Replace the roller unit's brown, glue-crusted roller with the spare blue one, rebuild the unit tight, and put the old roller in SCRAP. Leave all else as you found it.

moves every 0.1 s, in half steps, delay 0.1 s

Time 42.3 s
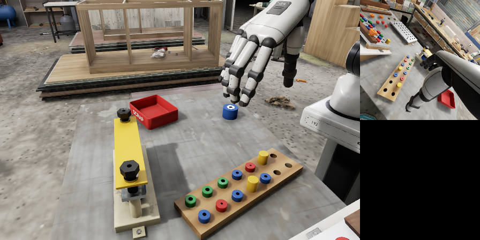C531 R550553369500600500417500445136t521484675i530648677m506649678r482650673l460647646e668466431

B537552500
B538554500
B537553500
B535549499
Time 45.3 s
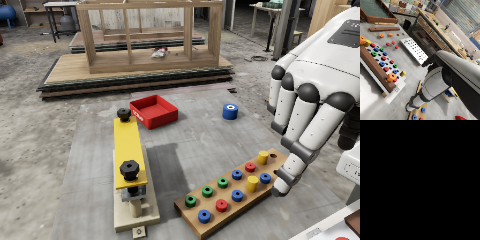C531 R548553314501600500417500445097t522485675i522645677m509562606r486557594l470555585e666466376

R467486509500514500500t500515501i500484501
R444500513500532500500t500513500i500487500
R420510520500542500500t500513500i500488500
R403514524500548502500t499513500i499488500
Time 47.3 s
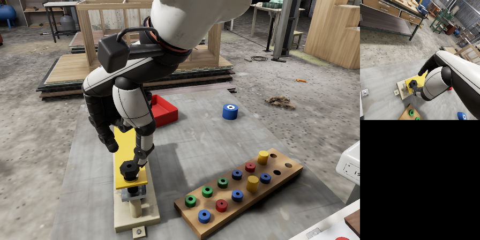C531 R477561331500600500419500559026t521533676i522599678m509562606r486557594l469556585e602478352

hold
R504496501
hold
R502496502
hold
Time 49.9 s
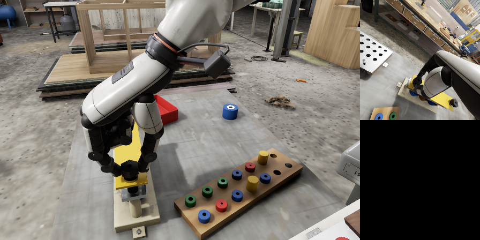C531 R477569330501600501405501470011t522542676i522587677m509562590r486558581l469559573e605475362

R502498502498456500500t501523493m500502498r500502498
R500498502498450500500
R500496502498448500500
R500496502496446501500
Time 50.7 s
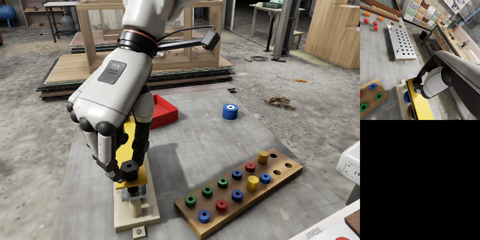C531 R477569330499600500462500407012t522542676i522587677m509564589r486560580l469559572e587487367

Rt500499500i500499500r500499500
R500498502500496498500i500501500r501500500
Rt500498500i500501500
R502498502t500498500i500501500
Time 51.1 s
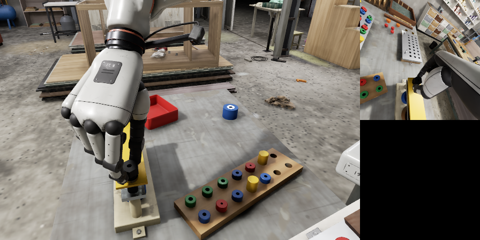C531 R477569330500600500471500404015t522541676i522589677m509564589r487560580l469559573e584491367

Rt500496500i500503500
Rt500494500i500508500m500498507r499499502l500500504
Rt499495500i499509500m500499506r499497509l500498505
Ri499506500m500498511r499499507l501497509
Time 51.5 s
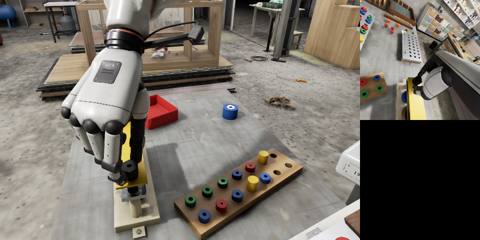C531 R477569330501600500471500404023t522535676i522597677m509563594r486559583l469558576e584491367

Rm499499510r500499504
Rm499499509r500500503l500500504
Rm500500503r500500503l500500503
Rm500501503r500500503
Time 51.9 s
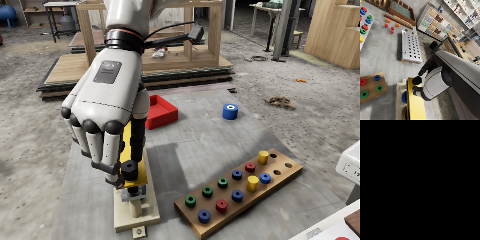C531 R477569330501600500471500404025t522534676i521600678m509561603r486558589l469556582e584491367

Rr500500503
Rr500500503l501499501
R522496510500506500500r500500502
R551494522500514500500r500499502
R556492536500520502500i500499501
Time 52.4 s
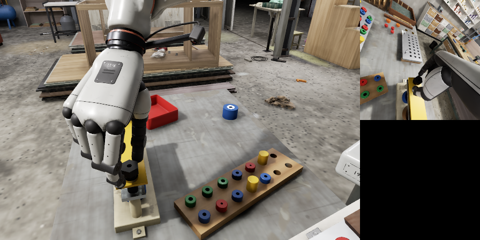C531 R480569331501600500468500405026t521534676i521600678m509562605r486558593l470555585e590485368

R543496542500522500500
R517498545500520500500
R493500546500520500500i500494499
R472498532502520500500
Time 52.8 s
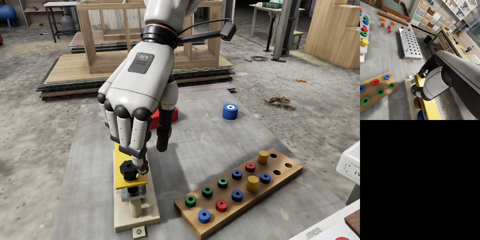C531 R487568340500600499454499411025t521534676i522598679m509562605r486557594l470555585e599479371

R460498512502522500500
R460500486502522500500i499502500
R468500464500520500500i499504500
R486500450500520502500i499506501
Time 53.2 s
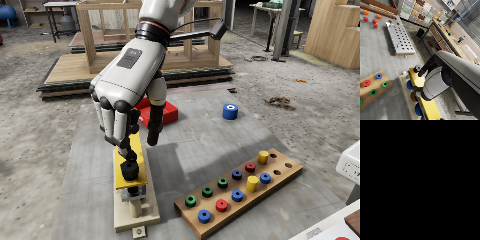C531 R479568341501600500440500420022t521534676i522593677m509562605r486557594l470555585e595481369

R507500442500520502500i499507501
R532498449500520502500i500506501
R551496467500520502500
R556496493500520502500i501498500
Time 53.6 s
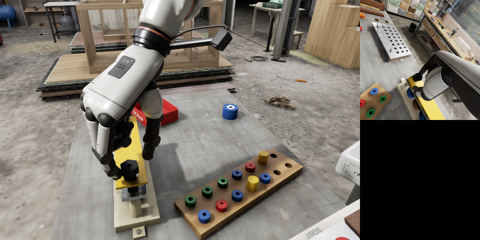C531 R482568331501600500428500431028t521534676i520605679m509562606r486557594l470555585e604475365

R552498516500520500500i501495499
R535498534500520500500i500492499
R513498544502520500500i500492499
R487498539502520500500i499495500
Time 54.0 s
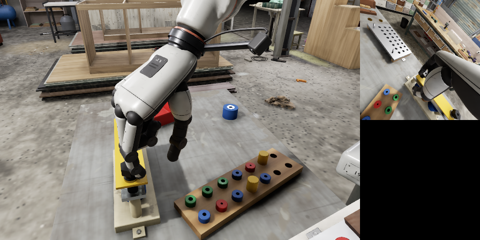C531 R491568335500600499418499443025t521534676i522599678m509562606r486557594l470555585e614470366

R469498529502520498500
R456500507502520500500i498502500
R454500485500522500500i498504500
R466500462500522500500i499507501
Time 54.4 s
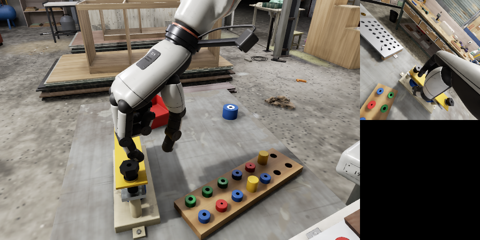C531 R484568339500600499410500456022t521534676i521592677m509562606r486557594l470555585e609473366

R481500447502520500500i499507501
R507498444502520502500i500506501
R531498449500520502500
R547496468500518502500i501498500
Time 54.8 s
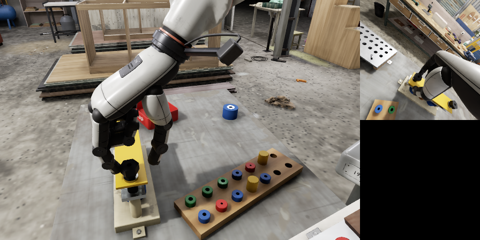C531 R482568329501600500404501472028t521534676i520605679m509562606r486557594l470555585e611472362

R553496489500518502500i501494499
R547498513500520500500i500492499
R533498534502522498500i500491499
R508500541502522498500i499495499
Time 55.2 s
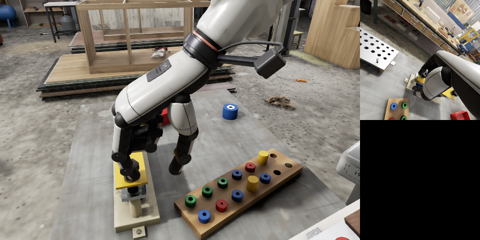C531 R492567328500600499401499486025t521534676i522599678m509562606r486557594l470555585e620468362

R483500538502520500500
R464500526502520500500i499501500
R453498508502522500500i499503501
R452500485502522500500i499506501
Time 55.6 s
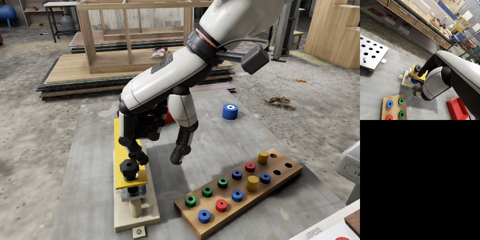C531 R488567335500600499400500503022t521534676i522593677m509562605r486557594l470555585e615470361

R460500463500520500500i499507501
R480498449500520500500
R503498442502520500500i500501500
R527496452502520502500
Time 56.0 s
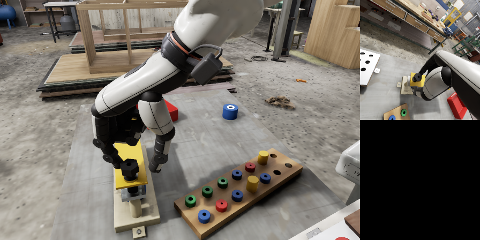C531 R481567328501600499402501519027t521534676i520603678m509562606r486557594l470555585e609474356

R545498469500520502500i501496500
R549498490500520500500i501493500
R547498513502520498500i500490499
R527500535502522498500i499493499
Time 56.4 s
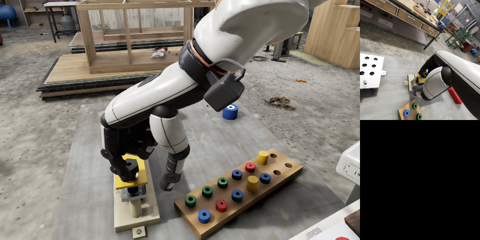C531 R489567322500600500406500533026t521534676i523600679m509562606r486557594l470555585e615471355

R505500544500522498500i498498499
R479502539500522498500i498502500
R459500529502522500500i499502500
R444500513502520500500i499506501
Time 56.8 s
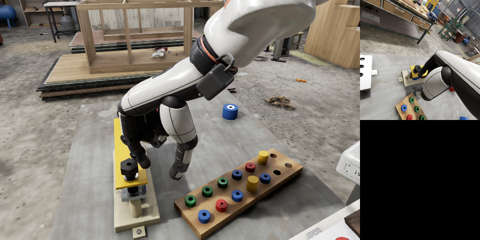C531 R489567330500600499412500548022t521534676i521592677m509562605r486557594l470555585e611473355

R433502499500520500500i499507501
R450500494500514500500i500505501
R481500496i500502500
hold
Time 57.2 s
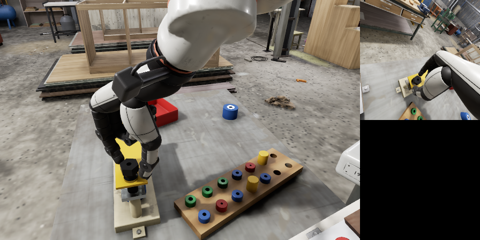C531 R477568331501600500419501558026t521534676i521600678m509562606r486557594l470555585e601479352

Ri500499500
hold
R506498478
R514496450
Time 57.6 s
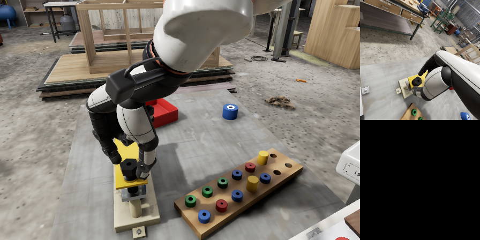C531 R477567330500600500419500558025t521534676i521599678m509562606r486557594l470555585e602479351

R527496443
R540498455
R551498482
R555498509i500494499
